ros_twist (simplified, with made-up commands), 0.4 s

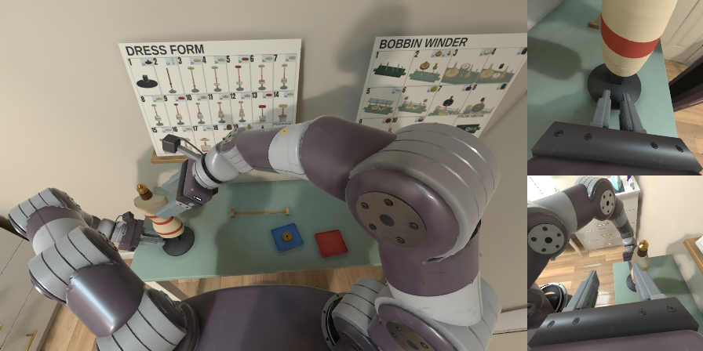R 300 198 384, -4 79 -61, 100 5 -1, 60. L 368 349 31, 5 -79 -61, -100 -6 -1, 20. Base. Camera 18 -1 803, 63 -3 -77, -4 -100 0

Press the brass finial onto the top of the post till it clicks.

right_twist: {linear: {x: 0.000, y: -0.001, z: 0.000}, angular: {x: 0.00, y: 0.00, z: 0.00}}
right_gripper: {position: 0.060}
left_twist: {linear: {x: -0.087, y: 0.108, z: 0.063}, angular: {x: 0.00, y: 0.00, z: 0.00}}
left_gripper: {position: 0.020}
cmd_vel: {linear: {x: 0.000, y: 0.000}, angular: {z: 0.000}}
